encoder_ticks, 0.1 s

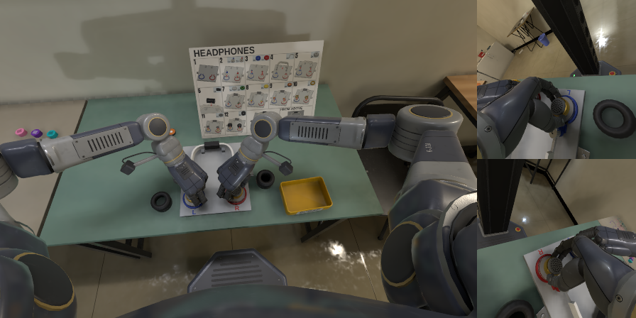R joints 32 69 -108 90 105 -58 -75, 342 -20 843, 1 0 -100, -57 82 -1, 35, tips 15 21 124, 24 72 125, 6 72 125, -10 41 57, -21 41 52. L joints 41 73 -111 89 111 -72 -100, 341 112 843, 0 0 -100, 78 63 0, 36, tips 15 -22 124, 24 -72 125, 6 -72 125, -10 -41 57, -21 -41 51. Torso joints 611. Base. Head -5 60. Camera 100 -7 1455, 50 -4 -87, -9 -100 0
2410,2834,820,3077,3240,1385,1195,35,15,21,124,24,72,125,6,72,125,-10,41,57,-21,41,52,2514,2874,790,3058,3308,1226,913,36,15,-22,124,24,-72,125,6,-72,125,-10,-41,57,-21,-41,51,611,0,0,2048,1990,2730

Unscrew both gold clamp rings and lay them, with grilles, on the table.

2282,2837,863,2952,3297,1189,920,21,16,40,119,23,62,123,6,62,122,-11,42,57,-21,41,52,2643,2866,752,3160,3252,1407,1159,21,17,-40,120,23,-63,123,6,-62,122,-11,-42,56,-21,-42,51,611,0,0,2048,1991,2728
